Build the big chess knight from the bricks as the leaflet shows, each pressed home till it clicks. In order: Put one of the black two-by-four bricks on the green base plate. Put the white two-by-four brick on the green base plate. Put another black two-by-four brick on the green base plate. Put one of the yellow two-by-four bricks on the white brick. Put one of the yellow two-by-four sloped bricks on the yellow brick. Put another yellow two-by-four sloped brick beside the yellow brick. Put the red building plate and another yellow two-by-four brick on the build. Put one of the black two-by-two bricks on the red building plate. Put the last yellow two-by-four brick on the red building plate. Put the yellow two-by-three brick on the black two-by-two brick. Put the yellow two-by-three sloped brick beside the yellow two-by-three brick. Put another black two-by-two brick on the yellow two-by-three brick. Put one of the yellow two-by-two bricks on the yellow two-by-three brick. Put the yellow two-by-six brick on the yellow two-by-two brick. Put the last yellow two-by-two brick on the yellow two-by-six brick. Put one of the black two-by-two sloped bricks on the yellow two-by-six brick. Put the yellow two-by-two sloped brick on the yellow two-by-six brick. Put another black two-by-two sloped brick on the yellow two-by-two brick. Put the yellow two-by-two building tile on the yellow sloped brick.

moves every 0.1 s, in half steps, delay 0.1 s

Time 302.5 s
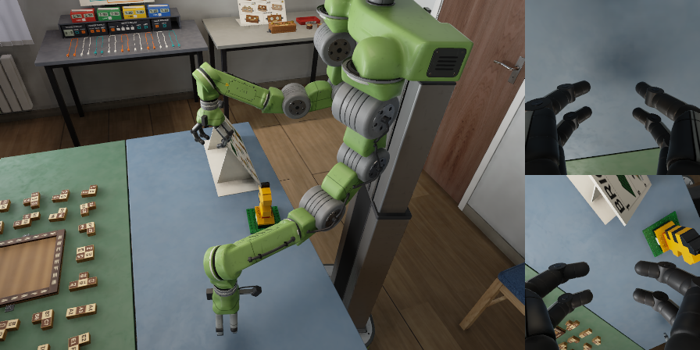C541 R456696525502600495590496456048t519468631i518532631m482532631r482468630e528656532 L480742378500600501505501400054t519535646i518465646m482465647r482535646e543678422

R466494619504550501500e470484534
R488496625504550501500
R509498625504548501500
R528500623504546501500
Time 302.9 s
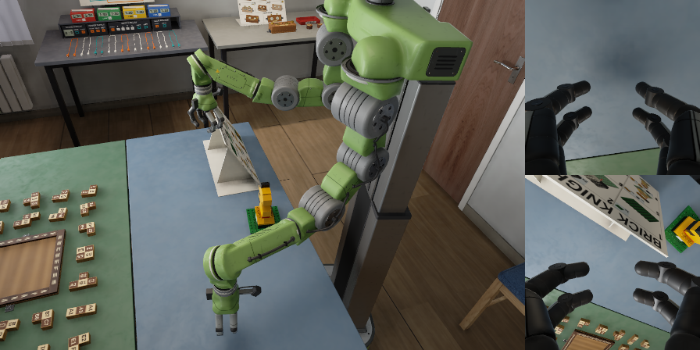C541 R452695550501600496569496428048t519468631i518532631m482532631r482468630e524654539 L480742378500600501505501400054t519535646i518465646m482465647r482535646e544678422

R546504621504542499500
R559506615504538499500
R567508609504536499500
R575508603504536499500
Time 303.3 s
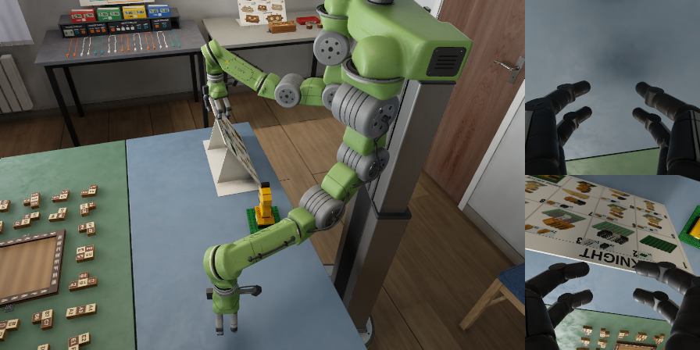C541 R463696574500600498546498411048t519468631i518532631m482532631r482468630e530656546 L480742379500600501505501400054t519535646i518465646m482465647r482535646e543678422

R583510599503534499500
R586516594503530499500
R590522591503528499500
R580542577503524499500
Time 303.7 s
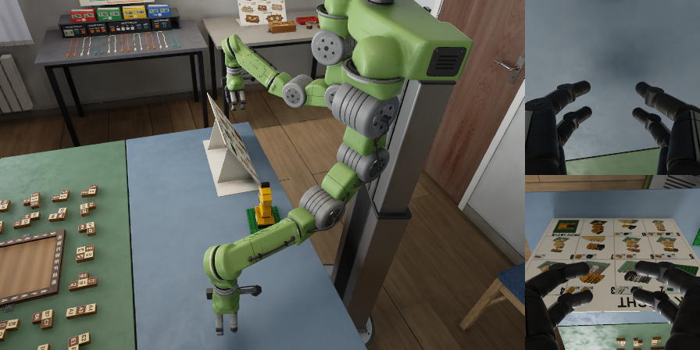C541 R480699594500600499525499403048t519468631i518532631m482532631r482468630e538659549 L480742379500600501505501400054t519535646i518465646m482465647r482535646e543678422

R557574551503516499500
R533600526503508499500
R514610509
R504600501
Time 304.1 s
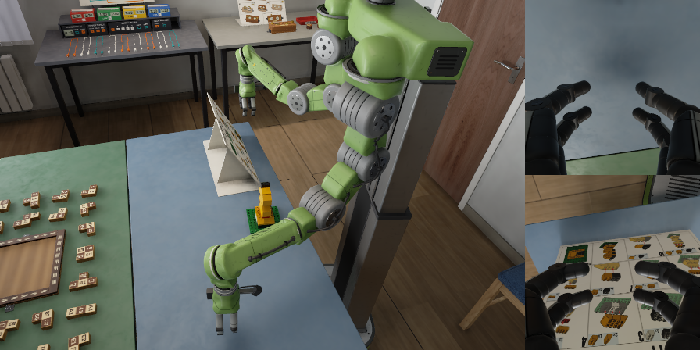C541 R488718601500600499517499401048t519468631i518532631m482532631r482468630e542669549 L480742379500600501505501400054t519535646i518465646m482465647r482535646e543678422

R501576498502500501500
R501548498
R501522498
R503506499
